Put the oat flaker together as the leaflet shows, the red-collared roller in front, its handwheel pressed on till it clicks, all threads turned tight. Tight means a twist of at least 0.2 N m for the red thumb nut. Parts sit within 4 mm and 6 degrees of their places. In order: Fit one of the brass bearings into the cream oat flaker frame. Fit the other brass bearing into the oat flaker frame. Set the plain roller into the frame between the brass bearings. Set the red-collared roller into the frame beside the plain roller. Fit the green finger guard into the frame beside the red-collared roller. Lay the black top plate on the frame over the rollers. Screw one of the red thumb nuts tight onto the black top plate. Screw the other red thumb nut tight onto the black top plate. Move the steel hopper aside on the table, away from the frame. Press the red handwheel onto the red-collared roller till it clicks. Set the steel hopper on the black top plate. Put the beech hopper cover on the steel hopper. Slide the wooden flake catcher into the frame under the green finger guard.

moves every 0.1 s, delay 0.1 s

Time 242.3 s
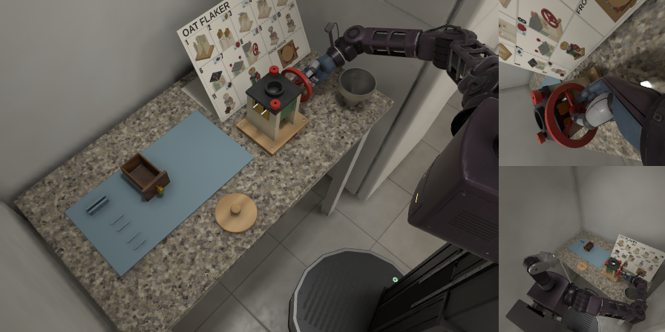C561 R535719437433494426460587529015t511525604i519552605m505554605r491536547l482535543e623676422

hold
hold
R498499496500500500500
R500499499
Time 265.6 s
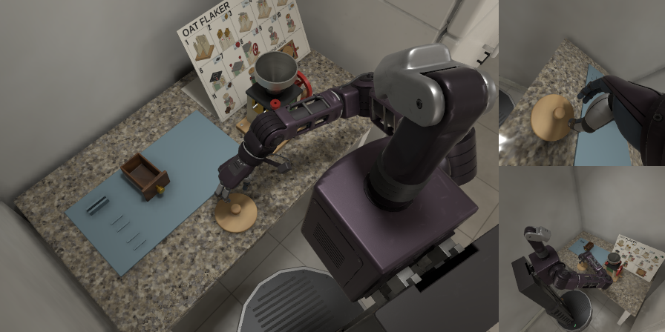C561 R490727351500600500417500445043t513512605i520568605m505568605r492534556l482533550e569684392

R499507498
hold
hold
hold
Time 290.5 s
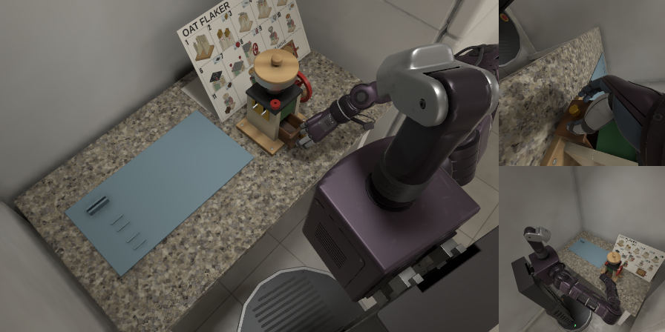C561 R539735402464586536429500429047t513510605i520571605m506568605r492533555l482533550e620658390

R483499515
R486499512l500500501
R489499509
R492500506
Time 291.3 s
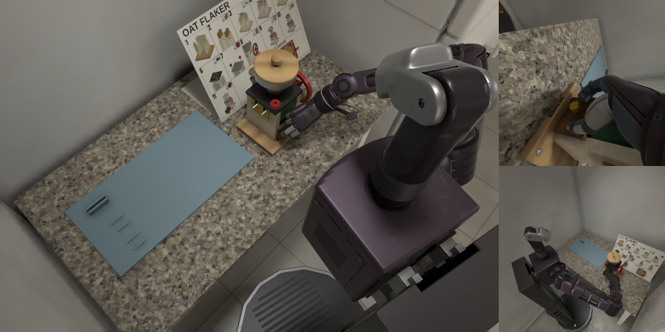C561 R531735410465587535429500429048t513509605i520570605m506570605r492534556l482533550e613660394

R499500499m499500500
R500499498
R507496491
R514491484t500494500i500506500m499506500
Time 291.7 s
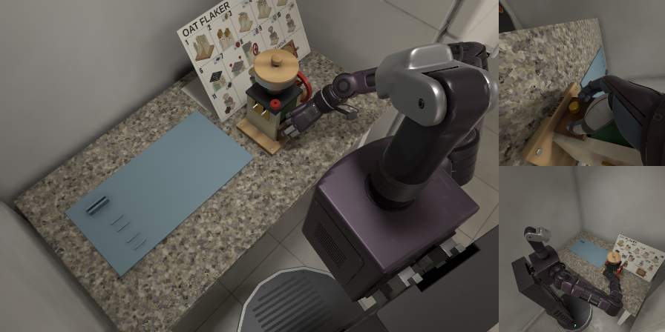C561 R532735409464586536429500429048t513509605i520570605m505570605r492534556l482533550e615659394

R518482481t500492500i500509500m500509500
R517473482t500495500i500505500m500505500
R516469483t500486499i500513500m500513500
R514470484t500487499m500513500
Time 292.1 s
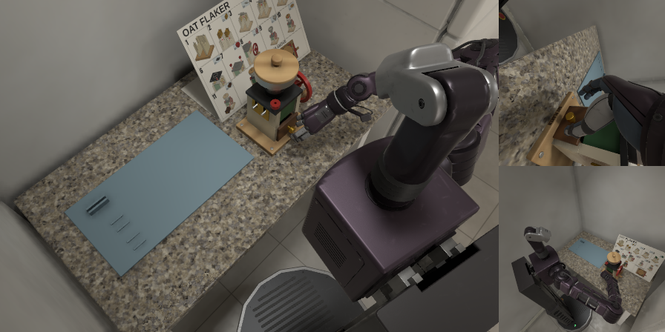C561 R539725402464586536429500429068t513500605i520580606m505579606r492534556l482533550e624653389

R509481489i500509498
hold
hold
hold
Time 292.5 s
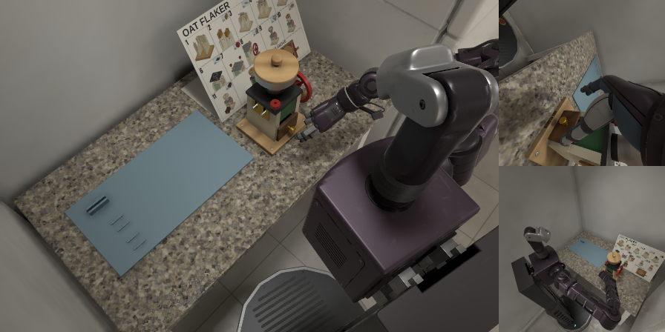C561 R542720399465586536429500429081t513490603i520586605m505590606r492534556l482533550e628650386

hold
hold
hold
hold
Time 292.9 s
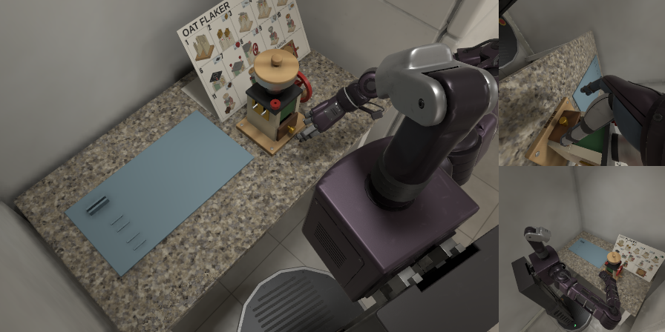C561 R542721399465586536429500429081t513490603i520585605m505590606r492534556l482533550e628650386

hold
hold
hold
hold
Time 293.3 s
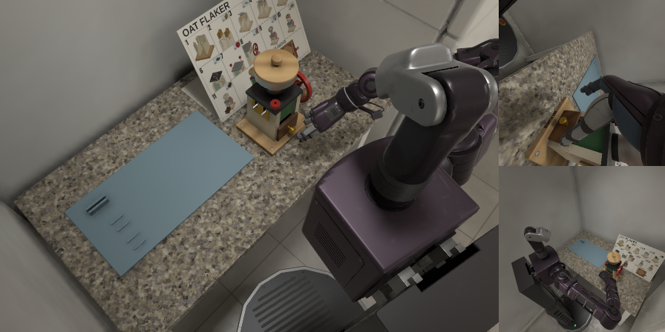C561 R542721399465586536429500429081t513490603i520585605m505590606r492534556l482533550e628650386

hold
hold
hold
hold
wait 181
done
